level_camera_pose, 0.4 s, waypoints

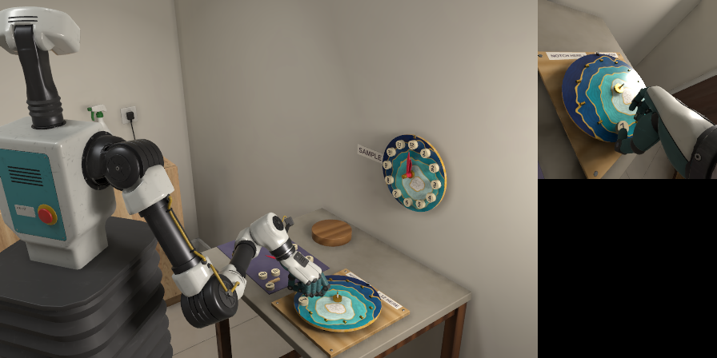R 76 867 1151, 0 100 0, 91 0 -41, 24, tips 18 19 108, 17 73 107, 7 44 74, -10 40 66, -22 40 59. Base. Camera 1729, -1 41 91, 100 4 0
R519717538500600500591500459024t500500500i500500500m500500500r500500500l500500500 B500500500

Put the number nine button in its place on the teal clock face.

R493725567500600500584500445022t499502499i500501500l501500499
